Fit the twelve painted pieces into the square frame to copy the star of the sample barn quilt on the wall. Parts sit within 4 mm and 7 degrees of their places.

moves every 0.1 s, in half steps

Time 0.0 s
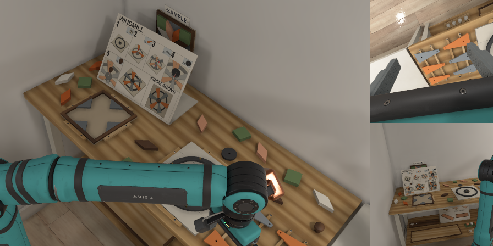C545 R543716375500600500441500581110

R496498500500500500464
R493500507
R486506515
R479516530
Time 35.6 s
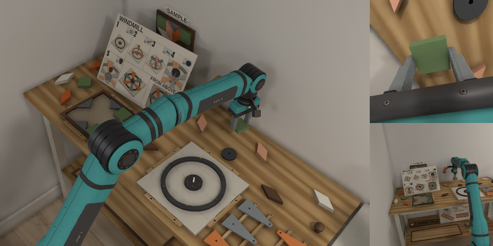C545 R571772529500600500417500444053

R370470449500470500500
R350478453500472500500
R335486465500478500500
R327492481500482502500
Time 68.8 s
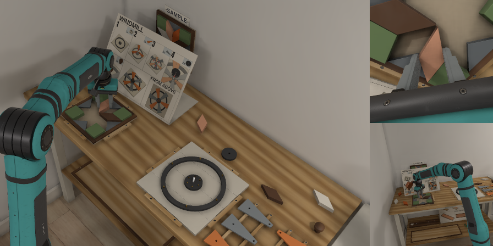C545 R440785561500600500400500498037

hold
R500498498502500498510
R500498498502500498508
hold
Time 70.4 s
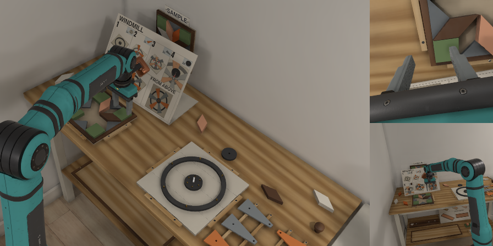C545 R463769538497600498427499569058

R634490389496608504500
R641494398496608504500
R648496408496608504500
R656498427498608504500
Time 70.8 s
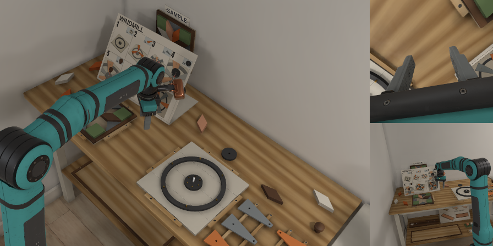C545 R486768523492600499480499598058

R664498448498608504500
R667498477500608504500
R668500507500608504500
R661500542502608504500
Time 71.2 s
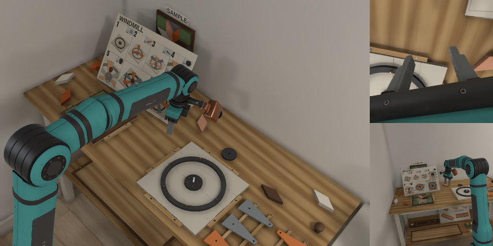C545 R512768520490599505539500592058

R649502573502608504500
R629506593502604502500
R606510603504596502500
R581514597504580502500
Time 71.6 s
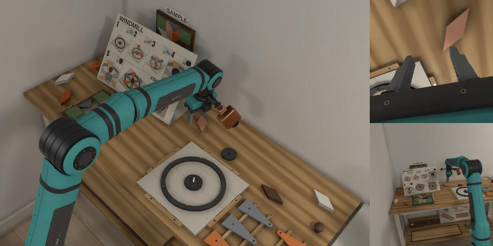C545 R533769535493599510583500556058

R558520580504564500500
R538524558502544500500
R521526534
R510520517
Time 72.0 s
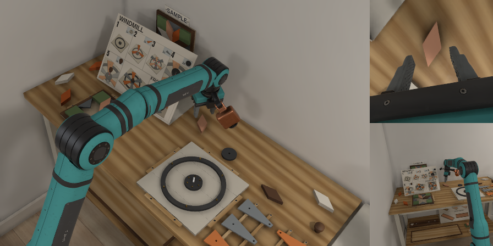C545 R539773544495599513594500534058

hold
R500502500
hold
hold
hold
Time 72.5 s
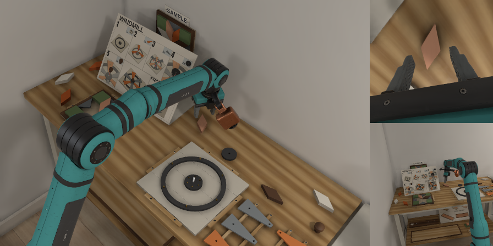C545 R539774545495599513594500534058

R498514496500500500493
R497530494
R497544492
R497548494
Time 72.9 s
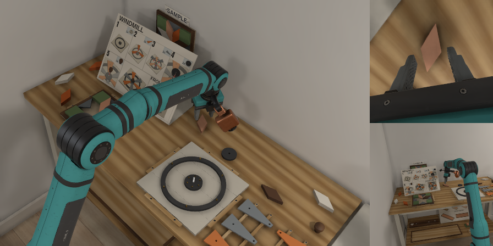C545 R539778544495599513594500534051

R499546494
R498540496
R500530498
R500516498
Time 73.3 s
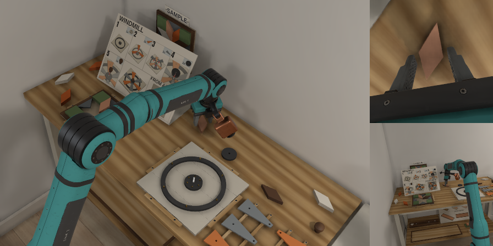C545 R539785544495599513594500534051

R500506498
hold
hold
R498498498502500500480
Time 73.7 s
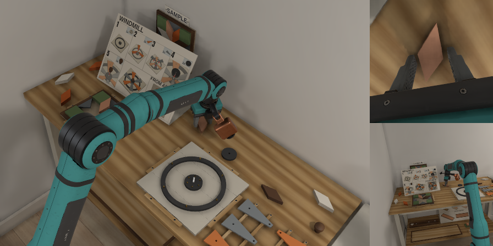C545 R539787544495599513594500534051

hold
hold
hold
R500490498
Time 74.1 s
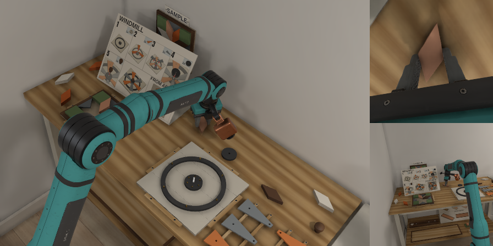C545 R539787544495599514594500534037

R500480498500500500493
R500464498500500500504
R500448498
R500448498
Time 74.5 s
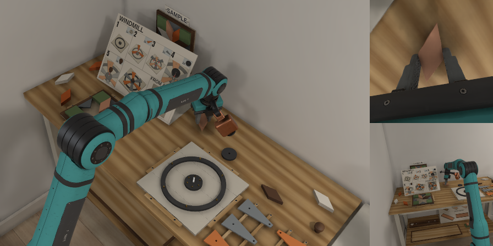C545 R539781544495599513594500534037

R498462498
hold
hold
hold
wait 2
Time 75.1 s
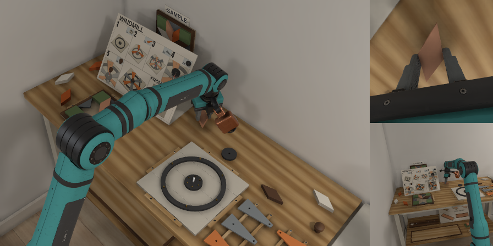C545 R539778544495599513594500534037

hold
R499486494
R495474487500498500500
R485460472500488500500
R473456453500474500500
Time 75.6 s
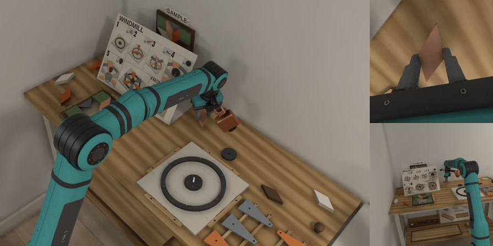C545 R538775541495599513593500537037

R455456431500452500500
R436462413500436500500
R413468403500418500500
R391476401500404500500
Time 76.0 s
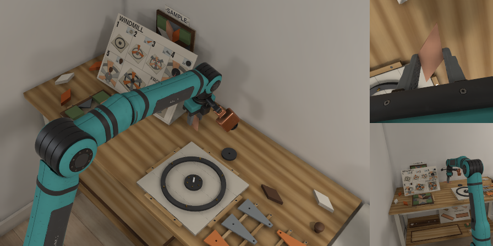C545 R527769528490599511573500568037

R370486413500396500500
R354492433500392500500
R345496462500392500500
R338496488498392500500
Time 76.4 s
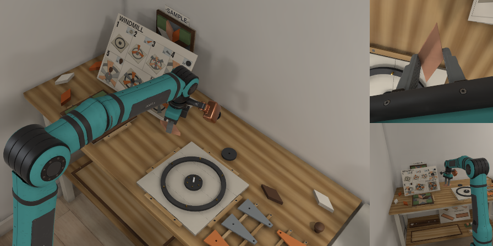C545 R504768518487599503522500598037

R338498512500392500500
R338498530500392500500
R341498544500392502500
R342498552500392502500
